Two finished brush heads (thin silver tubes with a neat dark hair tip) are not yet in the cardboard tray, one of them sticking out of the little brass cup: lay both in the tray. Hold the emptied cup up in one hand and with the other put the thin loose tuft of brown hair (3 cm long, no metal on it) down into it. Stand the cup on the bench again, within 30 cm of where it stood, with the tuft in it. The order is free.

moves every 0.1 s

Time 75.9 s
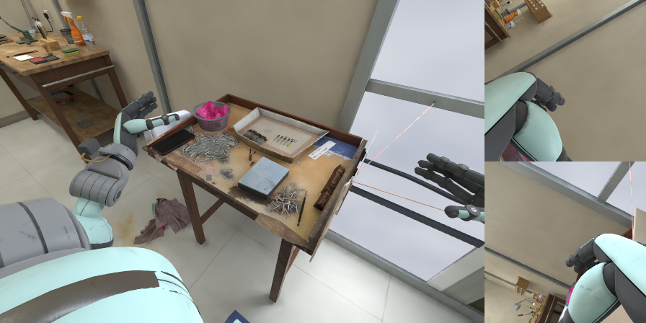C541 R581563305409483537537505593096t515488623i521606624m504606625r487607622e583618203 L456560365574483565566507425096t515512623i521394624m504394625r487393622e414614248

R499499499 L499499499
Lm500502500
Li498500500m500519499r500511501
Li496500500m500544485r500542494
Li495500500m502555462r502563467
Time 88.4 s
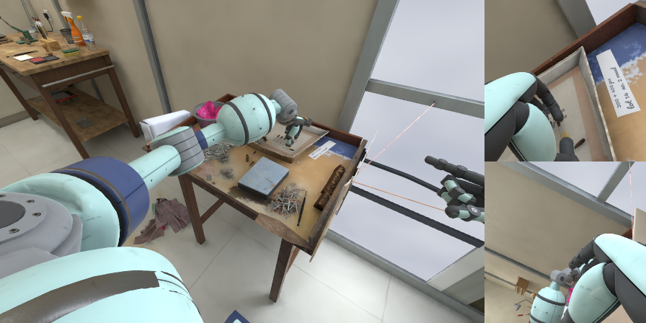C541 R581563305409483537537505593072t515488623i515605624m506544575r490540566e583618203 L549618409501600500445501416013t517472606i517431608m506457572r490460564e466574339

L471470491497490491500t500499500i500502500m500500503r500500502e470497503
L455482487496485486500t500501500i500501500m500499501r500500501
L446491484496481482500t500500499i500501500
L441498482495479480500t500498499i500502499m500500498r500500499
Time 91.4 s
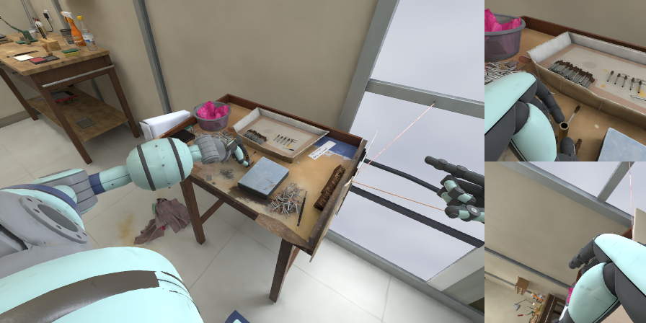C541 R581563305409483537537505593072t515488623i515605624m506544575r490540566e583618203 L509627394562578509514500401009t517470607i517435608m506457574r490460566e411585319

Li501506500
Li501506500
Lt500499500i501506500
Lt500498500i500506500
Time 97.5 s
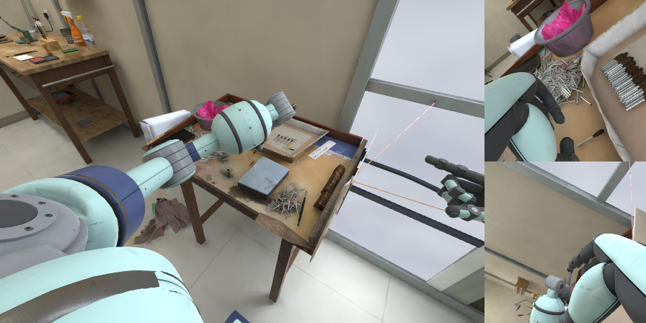C541 R581562305409483537537505593072t515488623i515605624m506544575r490540566e583618203 L510618399499600500580501440011t518471606i517434608m506457574r490460566e461581336

hold
L502504503t500498500i500503500
L505509507i500502499
L506514508500500499500t500496499i501504499m500500497r500500497
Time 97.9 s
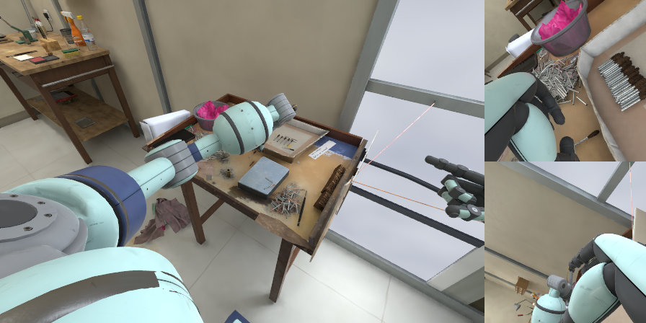C541 R581562305409483537537505593072t515488623i515605624m506544575r490540566e583618203 L512620401500600500580500440009t518470606i518436608m506457574r490460566e463581336

L504517507500500499500t500498500i500501500m500499500r500499500
L502516503t500500499i500501500m500500501
L500512500t500501501i500500501r500500502
L499506498t500501500i500501500
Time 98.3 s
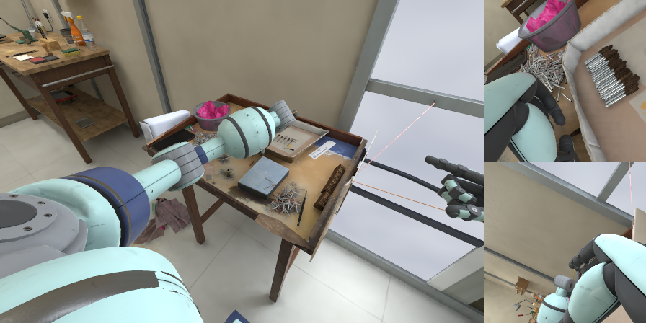C541 R581562305409483537537505593072t515488623i515605624m506544575r490540566e583618203 L513627403500600500580500440007t518469606i518437607m506457574r490459566e466582335

L499502498t500497499i500503499m500500498r500500498
Lt500499500i499500500m500499500r499500500
Li500499500m500500501r500500501
Lt500501501r500500501
L499501498
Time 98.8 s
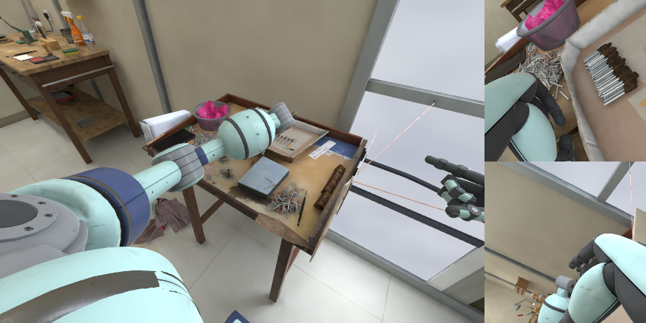C541 R581562305409483537537505593072t515488623i515605624m506544575r490540566e583618203 L513628403500600500580500440006t518468606i518437607m507457574r490460566e466582335

L499503498
L499504498
L499503499
L499503499
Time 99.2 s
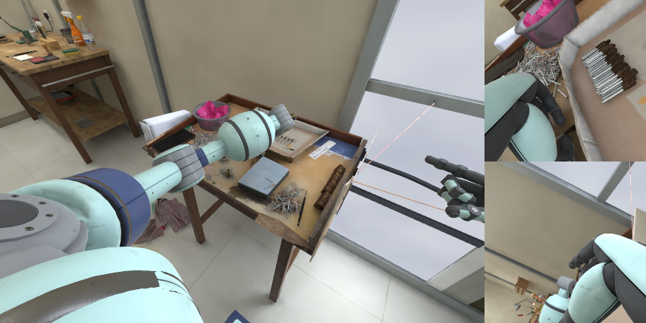C541 R581562305409483537537505593072t515488623i515605624m506544575r490540566e583618203 L513629403500600500580500440006t518468606i518437607m507457575r490460566e466583335

L499504498
L499499498i500500501
hold
hold
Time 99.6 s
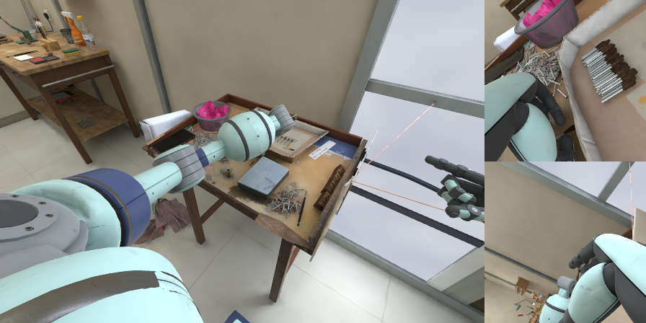C541 R581562305409483537537505593072t515488623i515605624m506544575r490540566e583618203 L513629403500600500580500440006t518468606i518438608m507457575r490460566e466583335

hold
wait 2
Lt500499500i500501500
L499499498t500495500i500505500
hold
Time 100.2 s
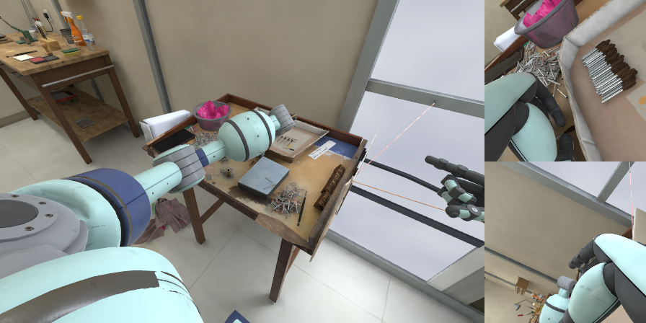C541 R581562305409483537537505593072t515488623i515605624m506544575r490540566e583618203 L513629403500600500580500440004t518467606i518439608m507457575r490460566e466583335

Li501505500
Li501505500
Lt500499500i501505500
Lt500499500i500505500
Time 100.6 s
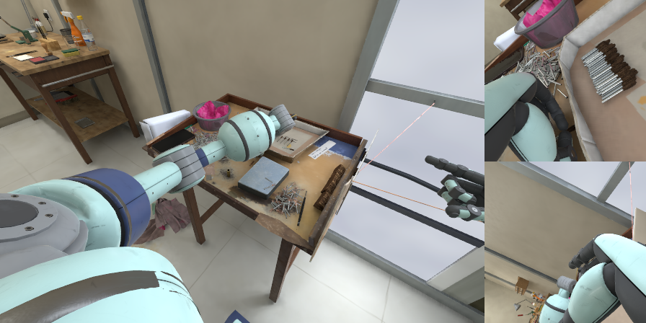C541 R581562305409483537537505593072t515488623i515605624m506544575r490540566e583618203 L513629403500600500580500440000t518463607i519446608m507457575r490460566e466583335

Lt500498500
L499500498t500497500
Lt500496500
Lt500499499i500502499m500500499
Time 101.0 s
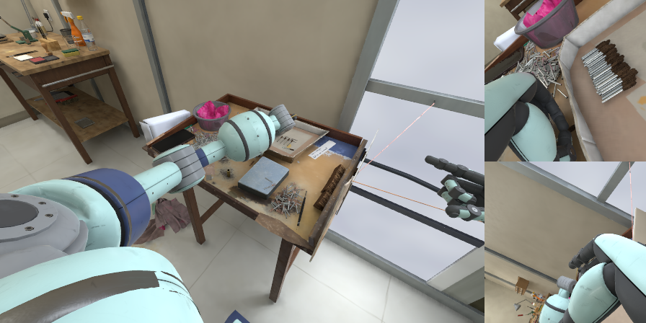C541 R581562305409483537537505593072t515488623i515605624m506544575r490540566e583618203 L513629403500600500580500440000t518462607i519448608m507457575r490460566e466583335

Lt500497497i501504497m500500497r500500497
hold
L499499498i501505498m500500497r500500497
L499493499t500497499m500500497r500500497
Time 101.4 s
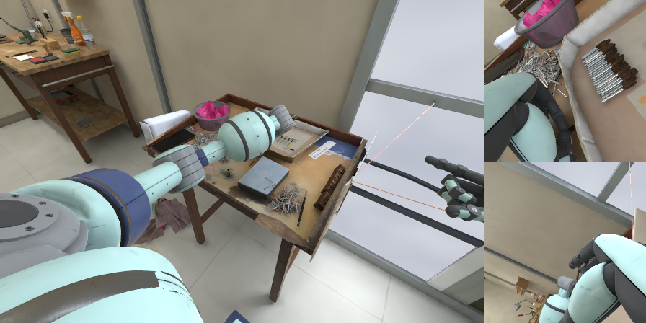C541 R581562305409483537537505593072t515488623i515605624m506544575r490540566e583618203 L513629403500600500580500440000t518462606i519449608m507457571r490460563e466583335

L499486499m500500497
L499475499m500500497r500500497
L500467498500501500500
L505465500504507500500m500500497r500499497
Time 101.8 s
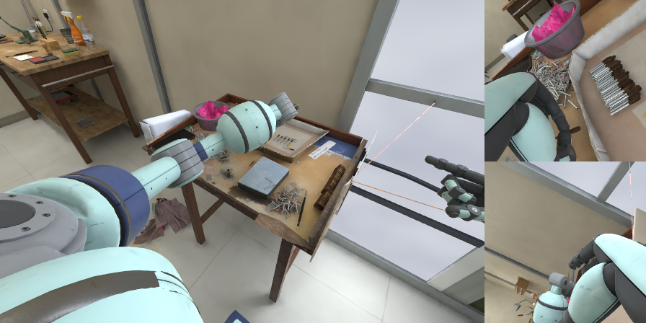C541 R581562305409483537537505593072t515488623i515605624m506544575r490540566e583618203 L513619403500600501579500439000t517462606i519449608m507457568r490459559e465580336

L512469502509513499500
L518479504513519499500
L522489505515524499500t501496498m500499498r500499499
L523495505516525499500e491502499
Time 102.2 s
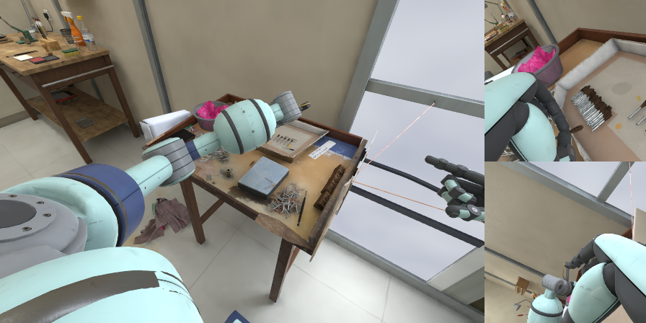C541 R581562305409483537537505593072t515488623i515605624m506544575r490540566e583618203 L522611406504598519558513419000t518462606i519449608m507456565r490458557e461580337

L523496505516526499500
L523496506515526500500
L524497506513527500500
L526498507510529501500
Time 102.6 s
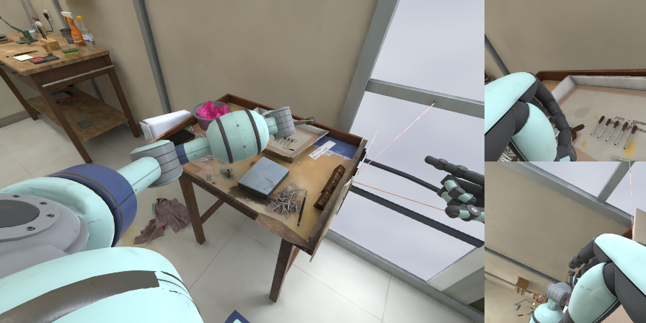C541 R581563305409483537537505593072t515488623i515605624m506544575r490540566e583618203 L531610409513593534529529409000t518462606i519449608m507456564r490458557e454581337

L526498508507529502500
L526499509503529504500e506490506
L526499510500529506500e512485508
L526500510497529508500
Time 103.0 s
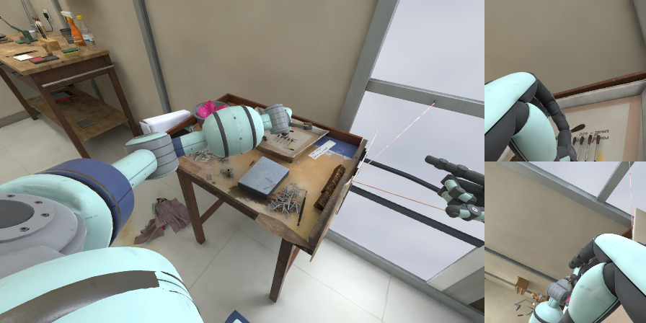C541 R581562305409483537537505593072t515488623i515605624m506544575r490540566e583618203 L545610414521593530481534408000t518462606i519449608m507456564r490458557e452577339

L527500510495529510500
L525500509494527510500
L524500509494524510500
L520505506495521508500
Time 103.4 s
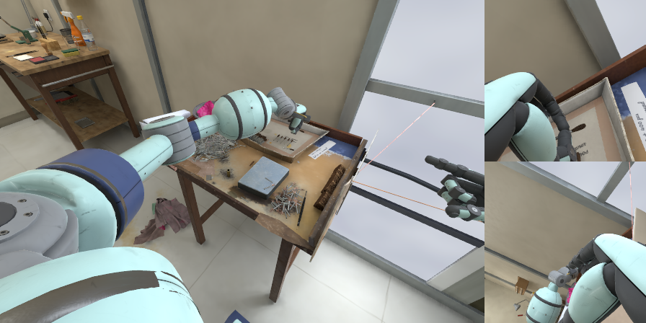C541 R581562305409483537537505593072t515488623i515605624m506544575r490540566e583618203 L554611417516597517448523418000t518462606i519449608m507456564r490458557e462568342

L516512503496518507500
L512519501496514506500
L507525499498509503500
L501529496499504501500
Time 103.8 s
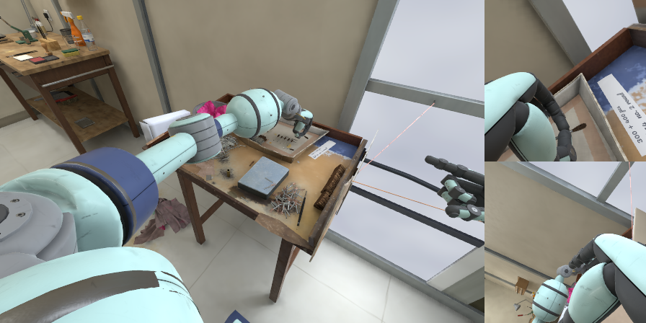C541 R581562305409483537537505593072t515488623i515605624m506544575r490540566e583618203 L560621419510599509430514430000t518462606i519449608m507456564r490458557e476566340

L497526494
L497516494
L496507494
L496501493
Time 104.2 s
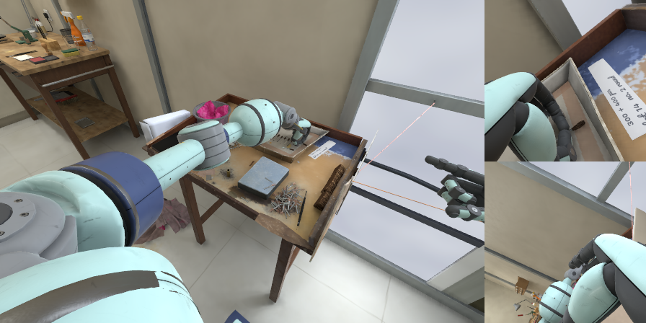C541 R581562305409483537537505593072t515488623i515605624m506544575r490540566e583618203 L560629419510599508430513430000t518462606i519449608m507456564r490458557e481569338

hold
hold
hold
hold
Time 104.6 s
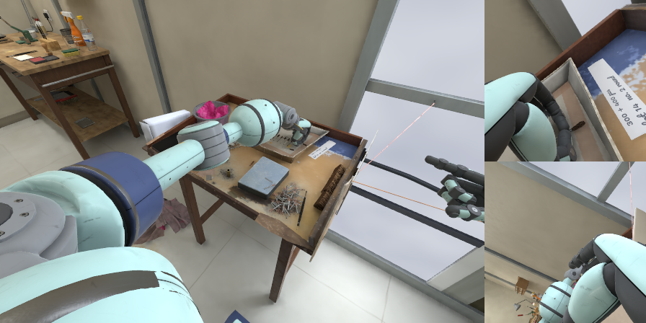C541 R581562305409483537537505593072t515488623i515605624m506544575r490540566e583618203 L560629419510599508430513430000t518462606i519449608m507456564r490458557e481569338

hold
hold
hold
hold
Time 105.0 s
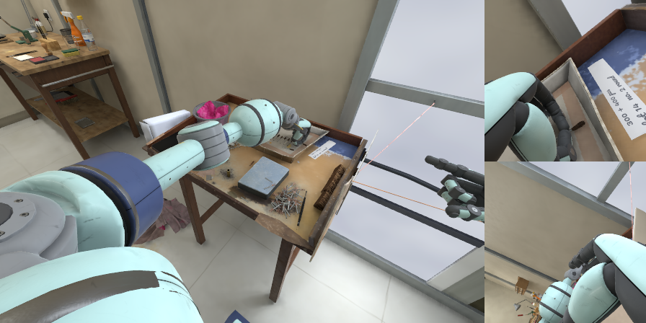C541 R581562305409483537537505593072t515488623i515605624m506544575r490540566e583618203 L560629419510599508430513430000t518462606i519449608m507456564r490458557e481569338

hold
hold
hold
hold
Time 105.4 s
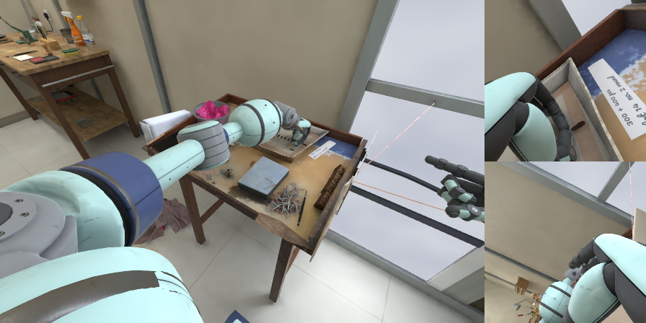C541 R581562305409483537537505593072t515488623i515605624m506544575r490540566e583618203 L560629419510599508430513430000t518462606i519449608m507456564r490458557e481569338

hold
hold
hold
hold
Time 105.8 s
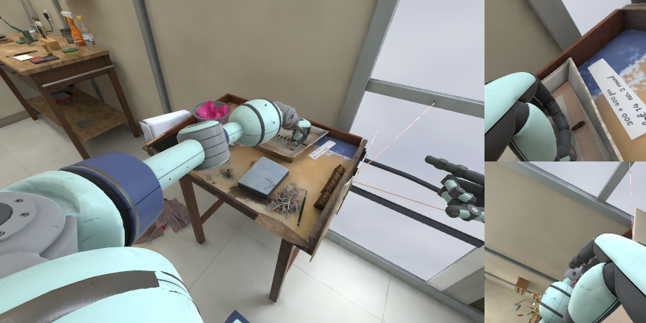C541 R581562305409483537537505593072t515488623i515605624m506544575r490540566e583618203 L560629419510599508430513430000t518462606i519449608m507456564r490458557e481569338

hold
hold
hold
Lt501497499i501504496
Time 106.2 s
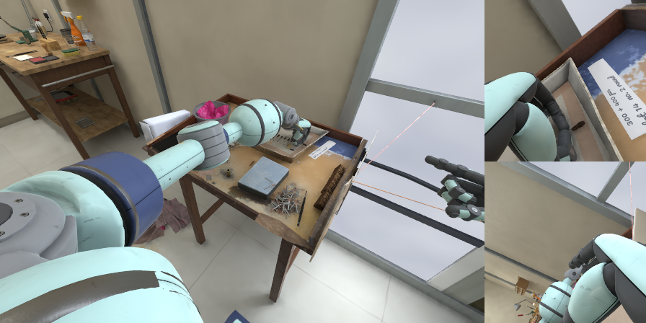C541 R581562305409483537537505593072t515488623i515605624m506544575r490540566e583618203 L560629419510599508430513430000t518462606i519449608m507456564r490458557e481569338

hold
hold
hold
hold
hold
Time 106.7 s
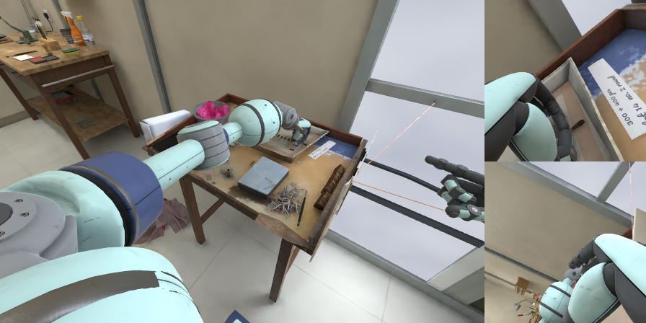C541 R581562305409483537537505593072t515488623i515605624m506544575r490540566e583618203 L560629419510599508430513430000t518462606i520449607m507456564r490458557e481569338

hold
hold
hold
Lt500498499i500503498
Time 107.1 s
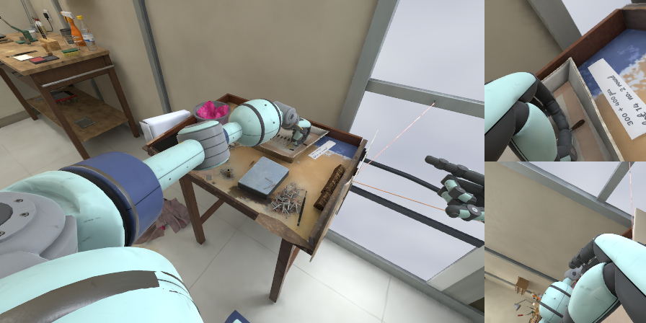C541 R581562305409483537537505593072t515488623i515605624m506544575r490540566e583618203 L560629419510599508430513430000t518462606i520449607m507456564r490458557e481569338

Lt500499500i500501500
Lt500501500i500499500
hold
Lt500502500i500499500
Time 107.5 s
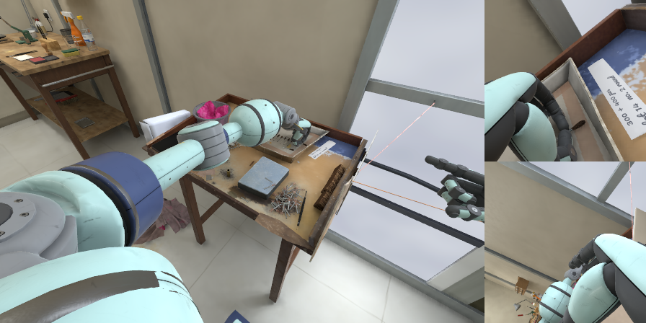C541 R581562305409483537537505593072t515488623i515605624m506544575r490540566e583618203 L560629419510599508430513430000t518462606i519448607m507456564r490458557e481569338

Lt500502500i500498500
Lt500506502i500496500
Lt500510501i499490500m500501504r500501504
Lt499514501i498489500m500500506r500501505
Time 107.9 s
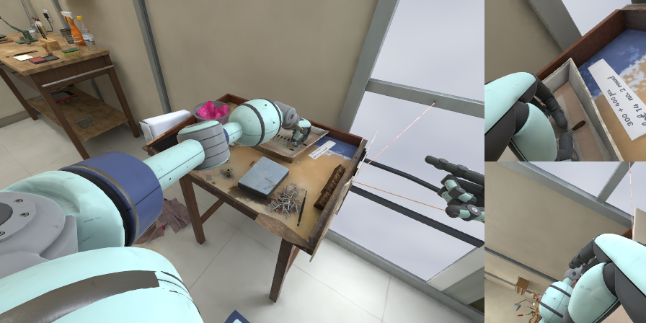C541 R581562305409483537537505593072t515488623i515605624m506544575r490540566e583618203 L560628419510599508430513430005t518468606i519441607m507456566r490458559e481569338

Lt499514501m500500506r500502506
Lt499511500m499500506r500501505
hold
Lt499504500r500500502
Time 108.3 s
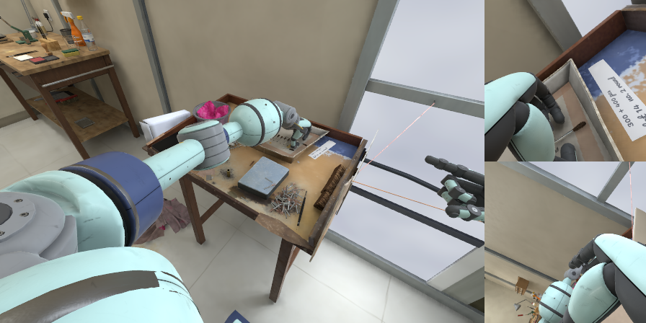C541 R581562305409483537537505593072t515488623i515605624m506544575r490540566e583618203 L560628419510599508430513430018t517479605i517435608m506457573r490460565e481569338

Lt500502500m500500501
Lt501500500
Lt501499500
Lt501498500
Lt501498500
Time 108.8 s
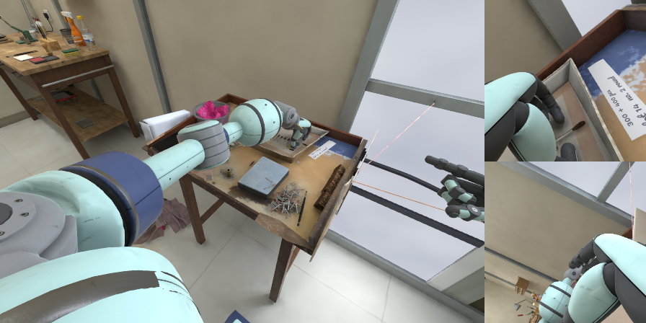C541 R581562305409483537537505593072t515488623i515605624m506544575r490540566e583618203 L560628419510599508430513430017t518477605i517435608m506457574r490460566e481569338

Lt500497500
hold
Lt500498500
hold
Lt500499501
hold
Lt499499502
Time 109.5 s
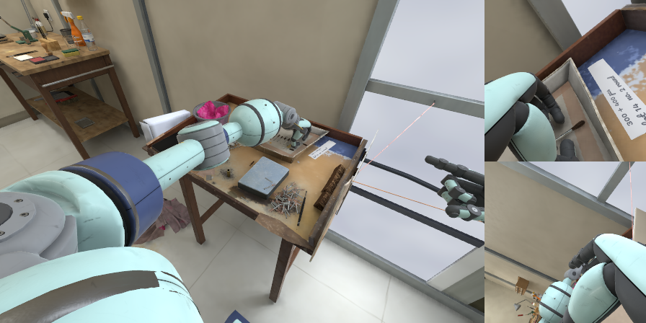C541 R581562305409483537537505593072t515488623i515605624m506544575r490540566e583618203 L560628419510599508430513430013t518474605i517435608m506457574r490460566e481569338

hold
L497495494t499500502
L497490495
L497481495
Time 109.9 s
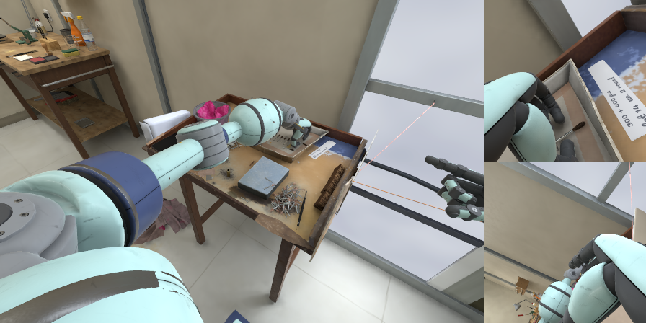C541 R581562305409483537537505593072t515488623i515605624m506544575r490540566e583618203 L560628419510599508430513430013t517473607i517435608m506457574r490460566e480569338

L498471495t500500499
L496467494502500499500t501499499
L490470492504500498500t501498499e485493506
L484476489505499497500
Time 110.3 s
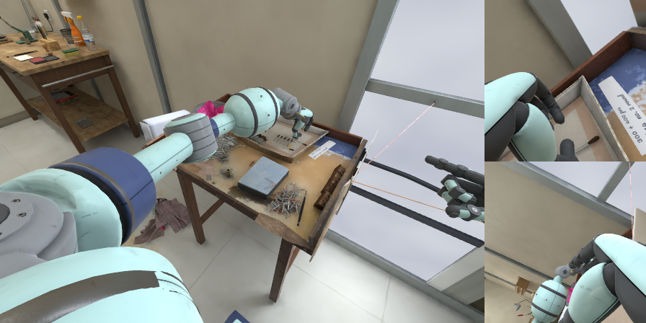C541 R581562305409483537537505593072t515488623i515605624m506544575r490540566e583618203 L559616418511599511430516430012t517473606i517435608m506457574r490460566e472566341

L482480488505499496500t500499500
L477486484507498495500
L471492480509498494500
L467496478510498493500
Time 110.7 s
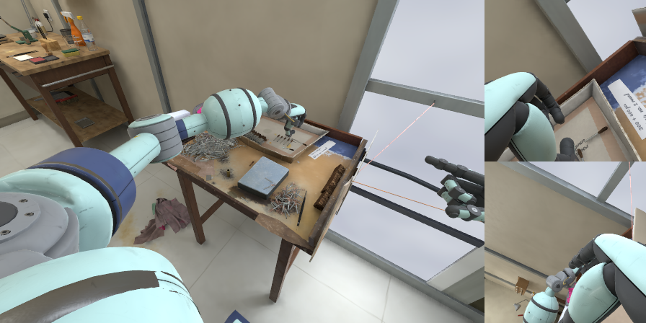C541 R581563305409483537537505593072t515488623i515605624m506544575r490540566e583618203 L550610413518596522433528431011t517472606i517435608m506457574r490460566e452568342

L460497474508498494500
L453498470504497495500
L449499469497496499500
L449501469489496504500e464484493
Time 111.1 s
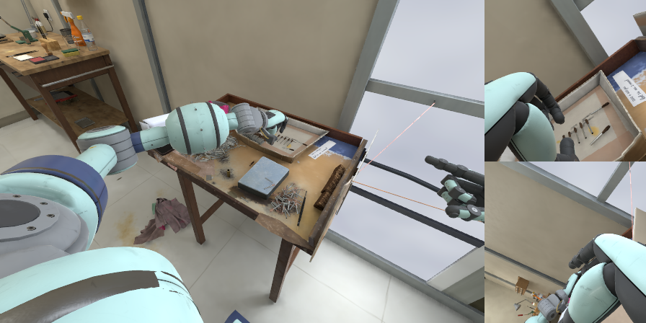C541 R581563305409483537537505593072t515488623i515605624m506544575r490540566e583618203 L534609404523593530438538431011t517472606i517435608m506457574r490460566e428570336

L453503473483497508500
L458505477480497509500
L465509480481498508500
L472513484484498507500
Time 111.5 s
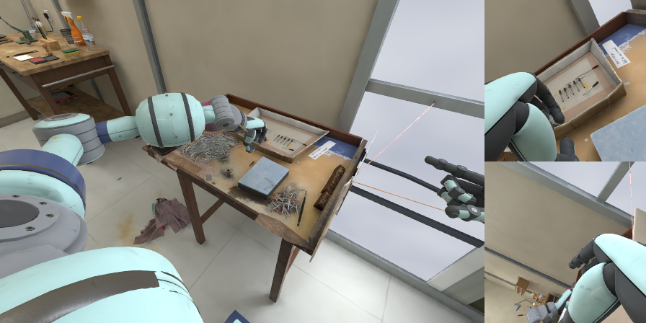C541 R581563305409483537537505593072t515488623i515605624m506544575r490540566e583618203 L514612392511599506439512422011t517472606i517435608m506457574r490460566e416562334

L482516489489499505500
L491516495
L496511498498500501500
L499504499
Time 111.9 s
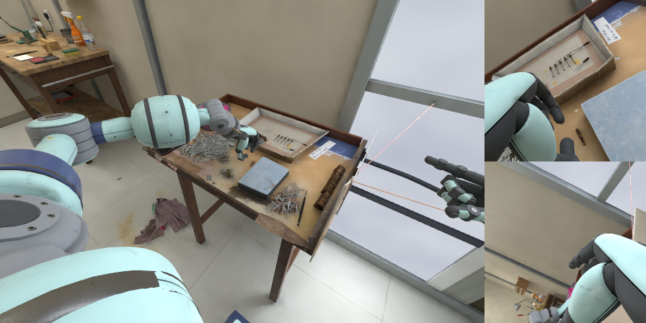C541 R581563305409483537537505593072t515488623i515605624m506544575r490540566e583618203 L509618389506600496439501420011t517472606i517435608m506457574r490460566e415562333

hold
hold
L502505496
L505511494
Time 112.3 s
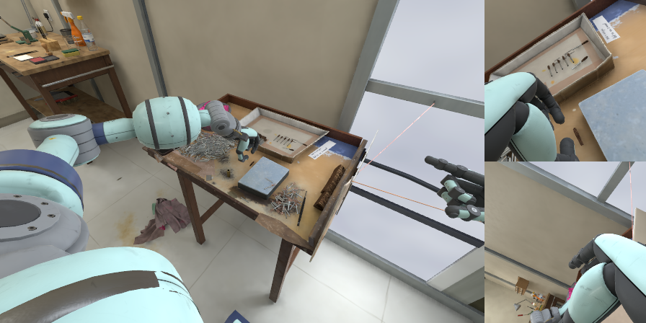C541 R581563305409483537537505593072t515488623i515605624m506544575r490540566e583618203 L509619389506600496440501420011t517472606i517435608m506457574r490460566e415562333

L506517493499499500500
L504519495
L501518497
L499514498
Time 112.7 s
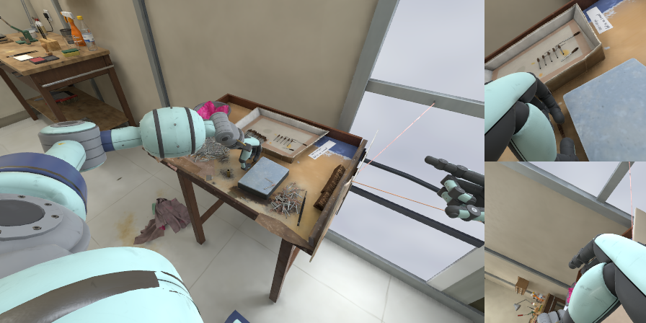C541 R581563305409483537537505593072t515488623i515605624m506544575r490540566e583618203 L511627387506600495440500420011t517472606i517435608m506457574r490460566e417566333

L499507498
hold
hold
hold
L499500499
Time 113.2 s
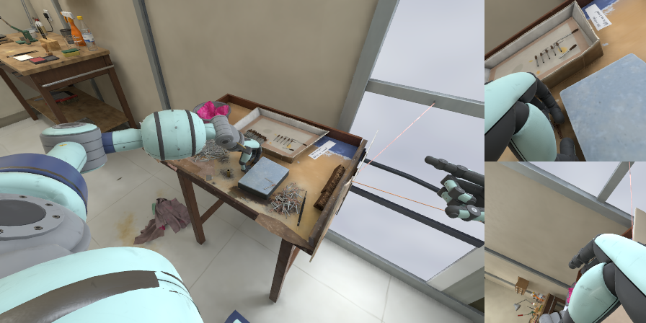C541 R581563305409483537537505593072t515488623i515605624m506544575r490540566e583618203 L511629387506600495440500420011t517472606i517435608m506457574r490460566e418567333

L499502500500501500500
L499503500
L499504499
L499504498
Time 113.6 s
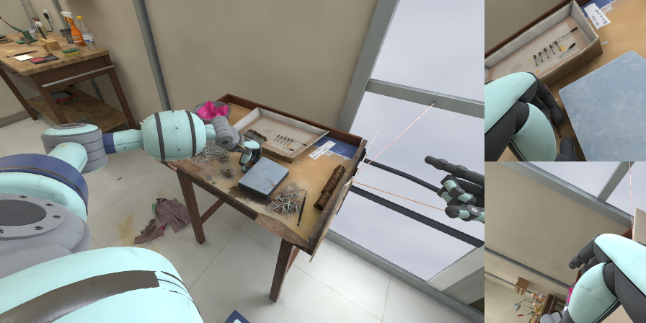C541 R581563305409483537537505593072t515488623i515605624m506544575r490540566e583618203 L511630387506600495439500420011t517472606i518435607m506457574r490460566e418567333

L499499498
Li500500501
hold
hold
hold
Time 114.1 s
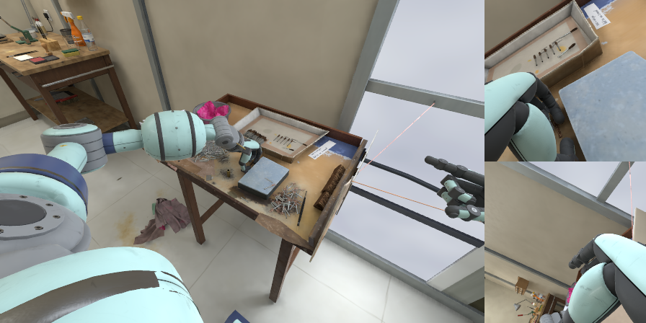C541 R581563305409483537537505593072t515488623i515605624m506544575r490540566e583618203 L511629387506600495439500420011t517472606i518435608m506457574r490460566e418567333

hold
L497500501501500500500
L495499502502500501500
L494499502502501502500
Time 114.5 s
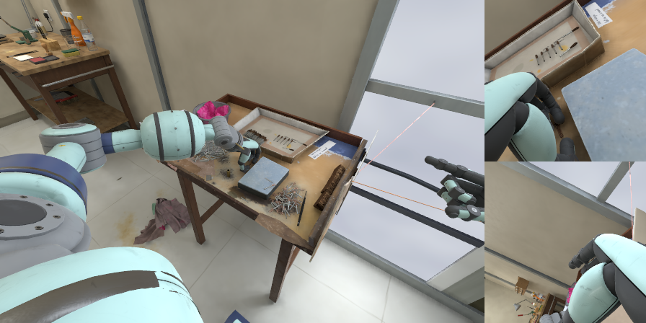C541 R581563305409483537537505593072t515488623i515605624m506544575r490540566e583618203 L510629388505600497439501421011t517472606i518435608m506457574r490460566e417567333

L495499502502501502500
L496499502502501502500
L495499502502502502500
L494500502502502503500i499499500
